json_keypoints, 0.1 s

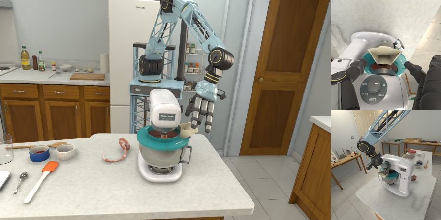R 687 299 279, 10 -33 -94, 96 28 0, 104, tips 0 -64 176, 30 121 160, 0 62 178, -30 117 164. Camera 1677 272 675, -93 -9 -35, -12 99 6
{"arm": {"points": [674.6, 339.3, 391.3, 627.3, 282.2, 278.5, 746.0, 316.5, 279.0], "thumb": [0.0, -64.5, 176.0], "index": [30.3, 121.3, 160.0], "middle": [0.0, 62.4, 178.1], "ring": [-30.3, 117.0, 163.6]}}

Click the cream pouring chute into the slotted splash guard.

{"arm": {"points": [669.3, 361.6, 432.9, 618.9, 303.5, 320.3, 743.4, 339.5, 320.6], "thumb": [0.0, -67.0, 176.0], "index": [30.3, 126.1, 156.2], "middle": [0.0, 65.2, 178.0], "ring": [-30.3, 124.2, 157.6]}}
